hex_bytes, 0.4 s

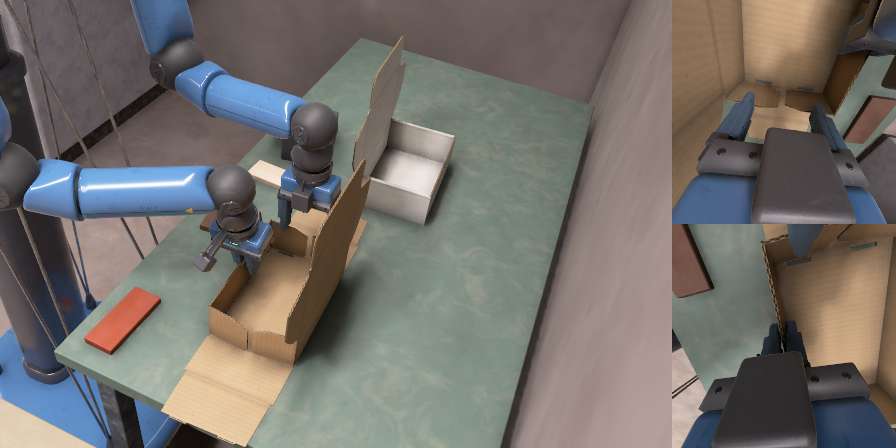R -78 848 806, 10 97 24, 93 0 -37, 12. L 24 804 861, 2 100 -1, -92 2 38, 80. Base. Camera 888, 6 67 74, 100 -9 0

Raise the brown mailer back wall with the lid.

8027FF7F6800800800A0980080080080080080024D800800800
